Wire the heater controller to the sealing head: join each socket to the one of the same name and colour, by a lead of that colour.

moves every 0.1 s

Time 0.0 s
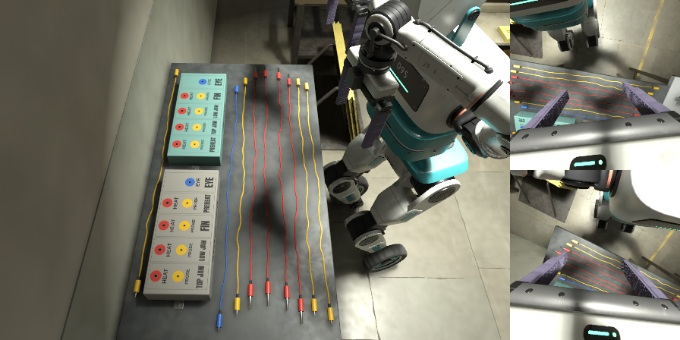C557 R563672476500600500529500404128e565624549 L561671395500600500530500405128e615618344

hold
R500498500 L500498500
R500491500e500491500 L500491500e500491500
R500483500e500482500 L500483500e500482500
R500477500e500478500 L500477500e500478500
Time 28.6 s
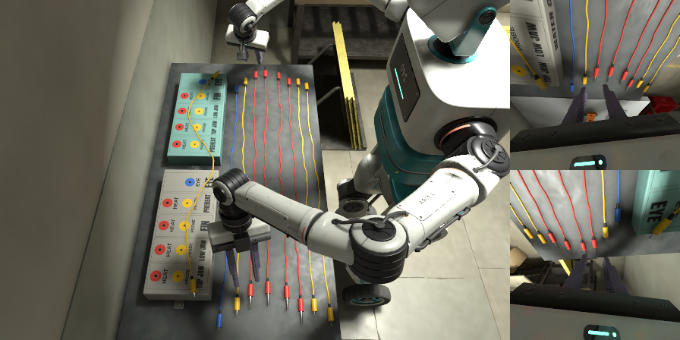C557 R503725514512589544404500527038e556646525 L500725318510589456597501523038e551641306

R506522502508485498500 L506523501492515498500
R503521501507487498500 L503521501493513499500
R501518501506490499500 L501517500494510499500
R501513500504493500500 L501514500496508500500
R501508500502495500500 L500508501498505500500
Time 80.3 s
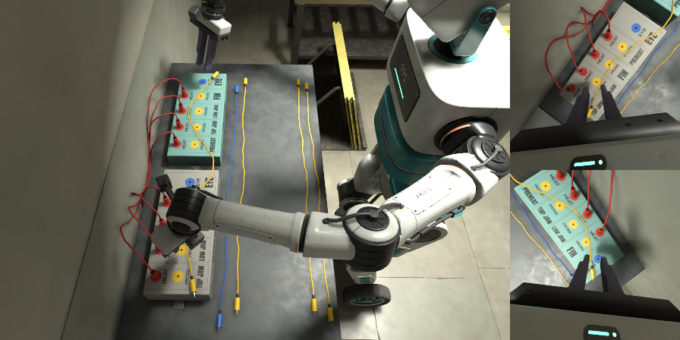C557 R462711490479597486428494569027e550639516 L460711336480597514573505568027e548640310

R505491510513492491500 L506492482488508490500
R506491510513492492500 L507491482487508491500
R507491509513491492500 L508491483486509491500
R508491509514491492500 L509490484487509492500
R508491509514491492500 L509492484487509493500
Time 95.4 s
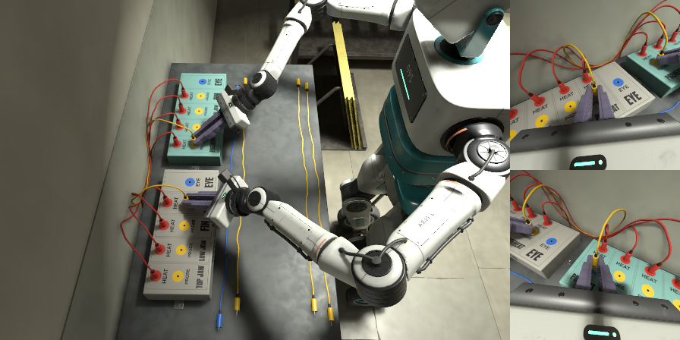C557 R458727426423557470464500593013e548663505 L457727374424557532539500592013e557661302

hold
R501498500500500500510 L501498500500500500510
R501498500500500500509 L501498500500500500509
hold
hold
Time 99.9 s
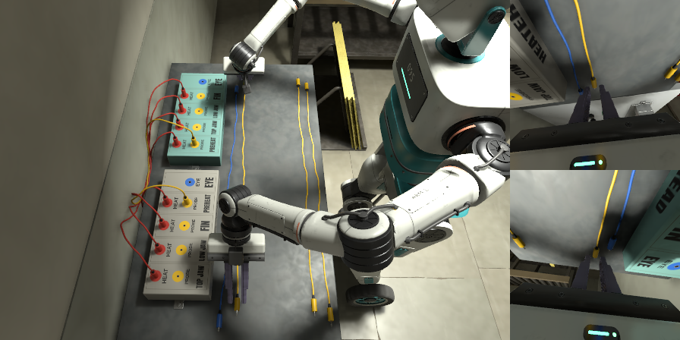C557 R496737506501582557400500502022e548646507 L493737310500582443600500500022e549647312

R500513501 L499512499
R500513501 L499512500
R500510500 L500510500
R500507500 L500506500
R500503500 L500503500
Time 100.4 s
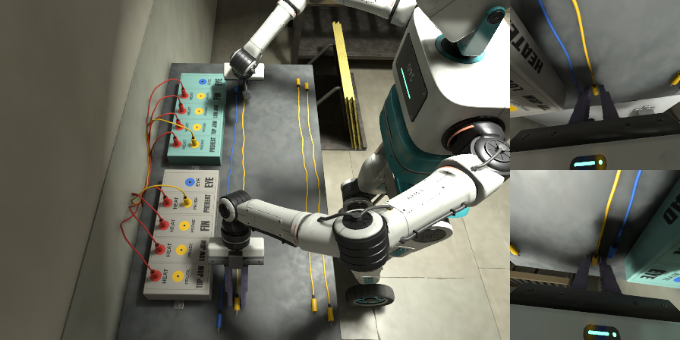C557 R496743506501582557400500502022e547649506 L493742310500582443600500499022e548650314

hold
hold
R499500500500500500478 L500500500500500501478
hold
hold
hold
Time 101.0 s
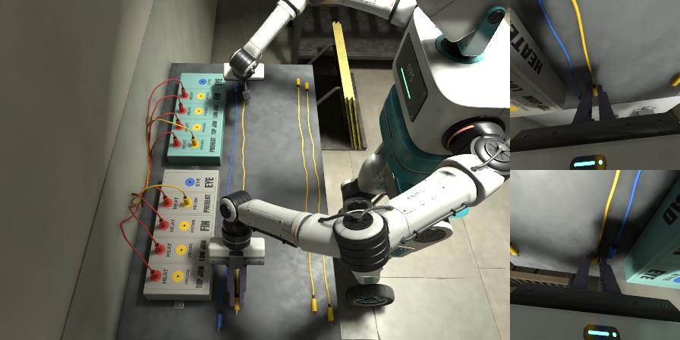C557 R495743506501582557400500502016e547650505 L493743310499582443600501499012e548650313

hold
hold
hold
R500492499498501500500 L500492501502499500500
R500481497495504500500 L500481502505496500500
R500470496491507501500 L499471504509493500500
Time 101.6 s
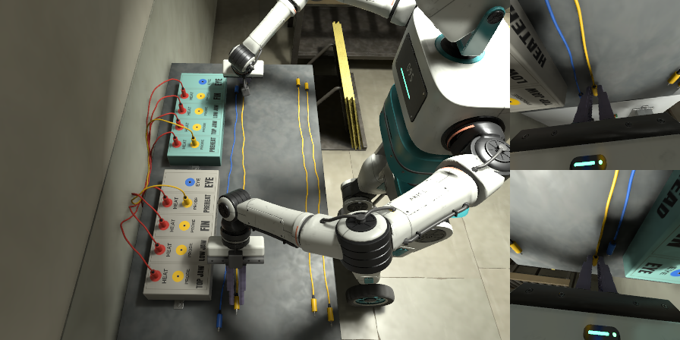C557 R495739505503584554400500505012e548647507 L493739310501584446600501502012e549648312

R499465495488508501500 L499464505512492500500
R498462495487510501500 L498461505513490501500
R498461495486511502500 L497461505514489502500
R497462495485511502500 L496463505514489503500
R496464495485511503500 L496465505514489503500
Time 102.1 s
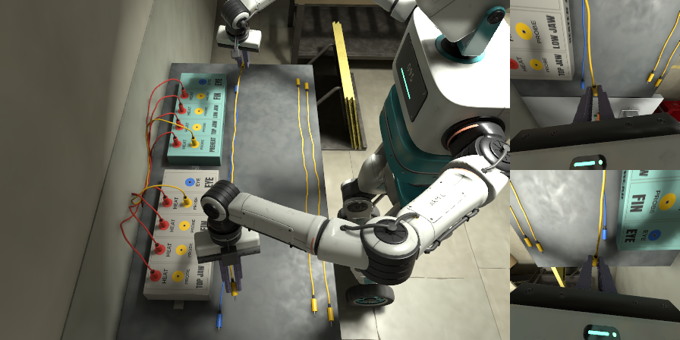C557 R494718503507595530403500523012e555638516 L492718313506595469598501521012e555640305

R495467495486512504500 L496467505514489504500
R495470495486512504500 L495469505515489505500
R494471495486511505500 L494472505514489505500
R493473495487511506500 L492474504514489505500
R491475495487511507500 L490476505513489506500
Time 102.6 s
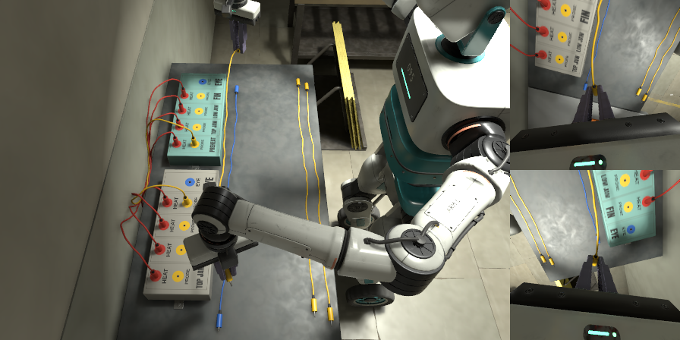C557 R491701500501600502410500544012e561634524 L488701316501600498591500541012e561637300

R489478495487511507500 L488478505513489507500
R486481495487511508500 L486480506513489508500
R483483494487512508500 L483483505513489509500
R481485494488512509500 L481486506512489509500
R479488494488511510500e508501508 L479488506512488509500
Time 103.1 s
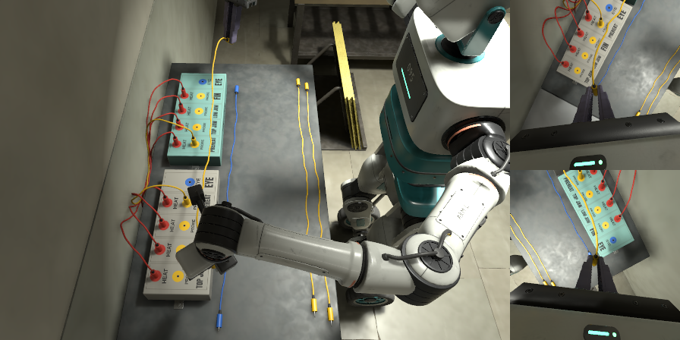C557 R483691497483597480422500563012e566635529 L480691319484597521580500560012e564637296

R477491494489511510500 L476490506511489510500e506502495
R474492495489511510500 L474492506511489511500e505501495
R472494493489511511500 L472494507511489511500e505506495
R470497494490511512500 L471497507510489511500
R469498493491511513500 L469498508509489512500
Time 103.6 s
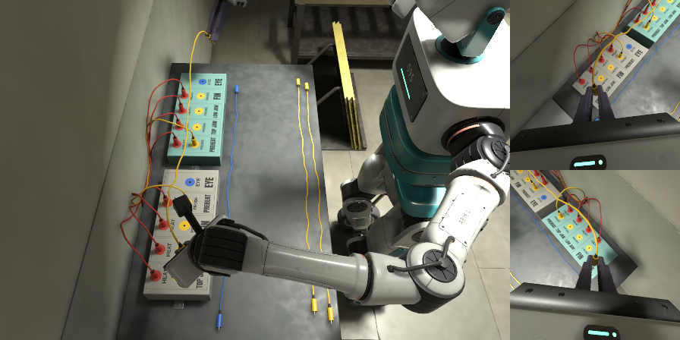C557 R468687494459585467437500578012e569638532 L465687323460585534565500576012e566640294

R468499492491511513500 L467499509509489513500
R466499491491512513500 L466499512509489513500
R465500490492512513500 L465500516508489513500
R464502487493510513500 L464502523507489513500
R463505485494510512500 L463504532506490512500
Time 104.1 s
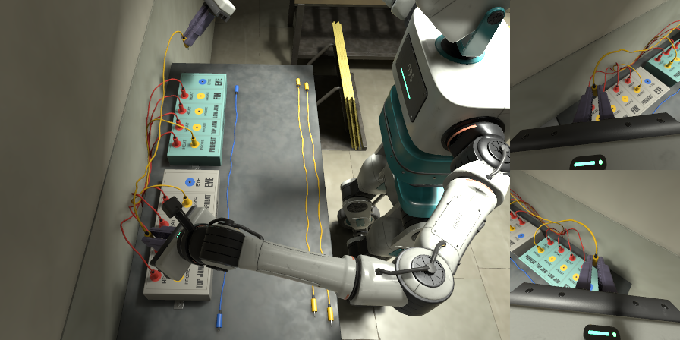C557 R449687488433567467455500589012e566643531 L446687331435567535548500588012e564645295

R469508482496508510500 L470508540505492510500
R481510480498505507500 L482511546503495507500e486497514
R505510482499503504500 L505510541501497504500e498489504
R530510486499502502500 L530508532501498502500
R545511491 L546511521501499501500
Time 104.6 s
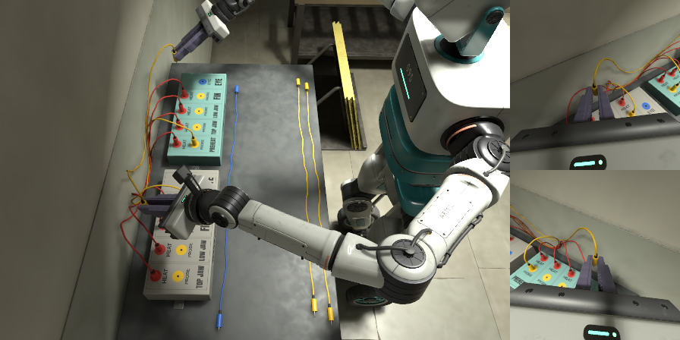C557 R446692479423557471464499593012e565643530 L444692353424557532539501592012e561643298

R549516494e527500523 L549516513
R536529496 L536529508
R518543498 L518543505
R503548500 L503547503
R496542501e496513498 L496542501e492519505
